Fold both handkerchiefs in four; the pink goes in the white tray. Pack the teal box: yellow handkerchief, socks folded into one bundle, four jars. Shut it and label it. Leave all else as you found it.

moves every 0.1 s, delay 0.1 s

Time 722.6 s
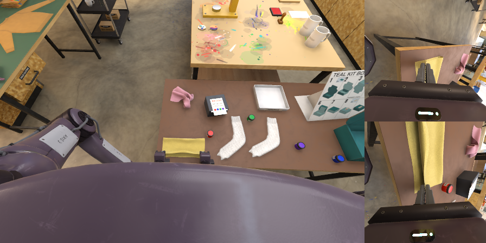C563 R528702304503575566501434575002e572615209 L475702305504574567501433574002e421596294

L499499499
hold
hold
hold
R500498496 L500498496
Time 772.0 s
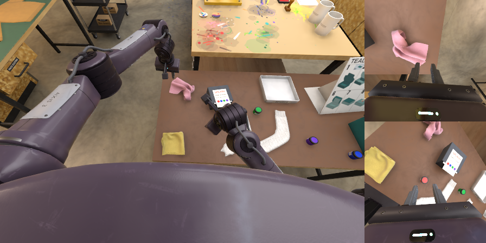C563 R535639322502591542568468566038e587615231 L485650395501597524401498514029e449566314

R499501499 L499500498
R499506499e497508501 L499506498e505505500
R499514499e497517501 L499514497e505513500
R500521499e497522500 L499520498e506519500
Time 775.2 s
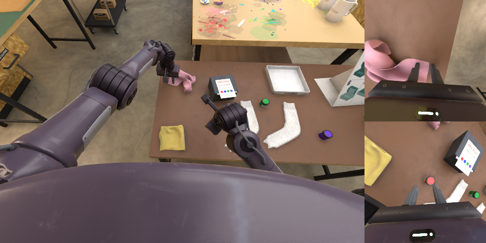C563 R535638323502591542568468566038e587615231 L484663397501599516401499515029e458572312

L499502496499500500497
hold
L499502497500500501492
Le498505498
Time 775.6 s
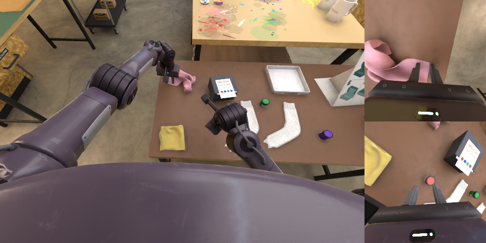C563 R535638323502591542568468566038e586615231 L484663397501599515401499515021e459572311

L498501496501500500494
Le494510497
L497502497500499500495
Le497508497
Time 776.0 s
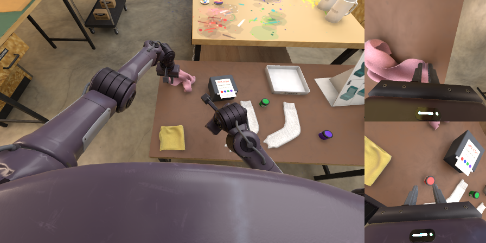C563 R535638323502591542568468566038e587615231 L484663397502599516401499514010e457575311

L498502496501500501497
hold
L497502497501500500495e498506497
Le498506497
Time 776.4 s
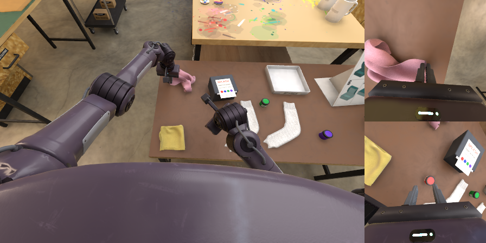C563 R535638323502591542568468566038e586615231 L484663397501599517401499514002e455579309

L497502496
hold
hold
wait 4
Le502496502
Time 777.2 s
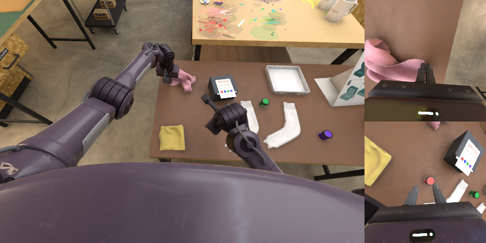C563 R535638322502591542568468566038e587615231 L484663396502598517401499514002e454580309

L499502497e503492503
L499499497501501500500e502490504
L500489496501505500500
L501478495501509499500
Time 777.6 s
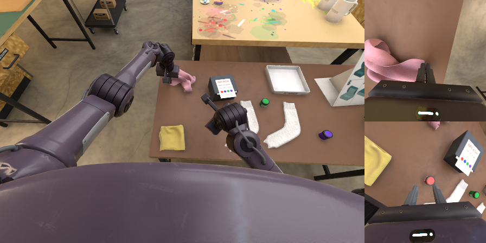C563 R535638322502591542568468566038e586615231 L484662396502598518401499516002e453578310

L502473494502511498500
L502473494502512498500
L503472495501512498500
L503472494501511498500
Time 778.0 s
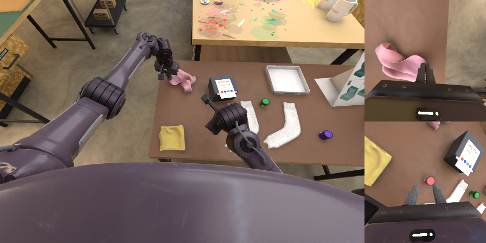C563 R535638322502591542568468566038e587615231 L485651395507598520405500532002e447581309

L502472492503512499500
L502472490504514500500
L501471490505514500500
L501472490505513500500
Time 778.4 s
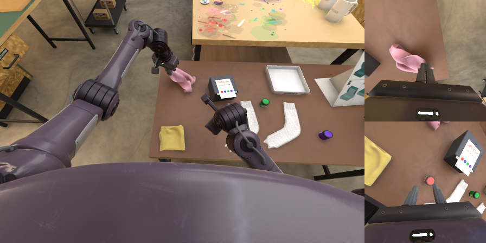C563 R535639322502591542568468566038e587615231 L486639392512596524413499550002e442583308

L501475491504512500500e490495502
L502476494504511500500e486487506
L502476494504511500500e477477509
L501475491504512500500e471472508
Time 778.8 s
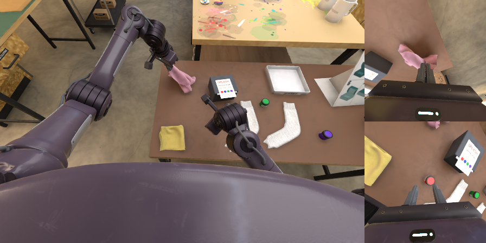C563 R535638322502591542568468566038e587615231 L487628389517594528423494564002e434578309

L500473489505513500500e472473506
L501471489505514500500e476476503
L501471490505514500500e481478502
L501471491505514500500e483479501
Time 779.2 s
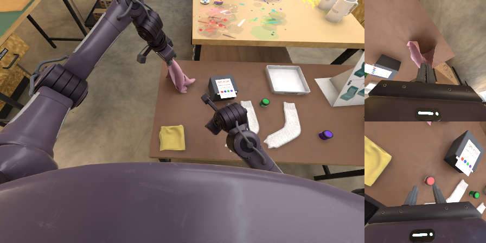C563 R535638322502591542568468566038e587615231 L487616385522592532438488577002e423568311

L502471490505514500500e484477501
L502469487505513500500e484476500
L503468485505512500500e484477498
L503469485505512500500e484474497
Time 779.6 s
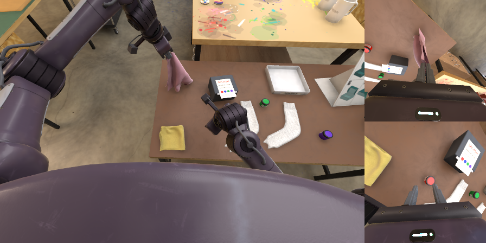C563 R535638322502591542568468566038e587615231 L488603380528590534454482587002e415558310

L503469486505512500500e485473496
L503469485505512500500e486474495
Re497502500 L503469485505512500500e488473494
L502469485505512500500e488474493
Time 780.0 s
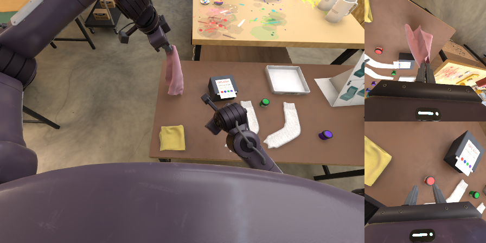C563 R535638322502591542568468566038e587615231 L489590374534587535471474592002e408546307

L503468485505512500500e489473492
R500500499 L503469485505511500500e491471491
L503474488504510500500e493477492
L501485493e499488497
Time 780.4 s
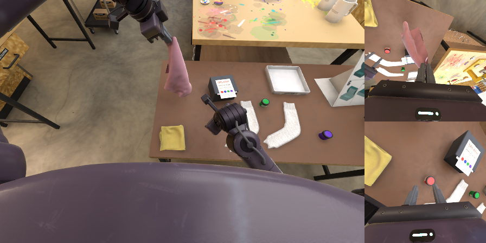C563 R535638322503591542568468566038e587615231 L490577368540584536487467593002e403535304

hold
L500500499500500500500
hold
hold
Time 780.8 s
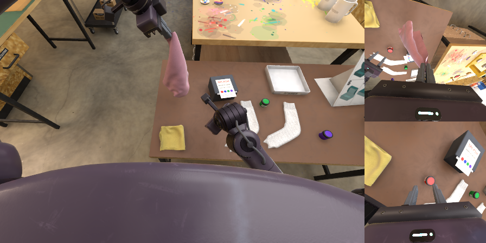C563 R535638323502591542568468566038e587616231 L490575367541584535490466594002e403534303

hold
hold
hold
hold
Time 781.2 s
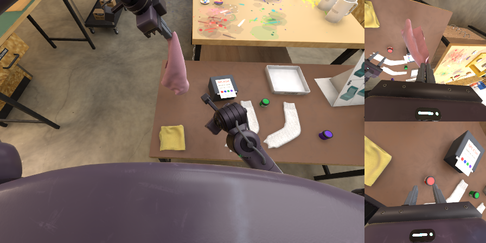C563 R535638323502591542568468566038e587616231 L490575367541584535489466594002e403534303

hold
hold
hold
hold
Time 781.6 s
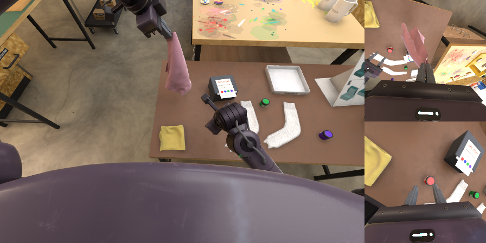C563 R535638323502591542568468566038e587616231 L490575367541584535489466594002e403534303

hold
hold
hold
hold
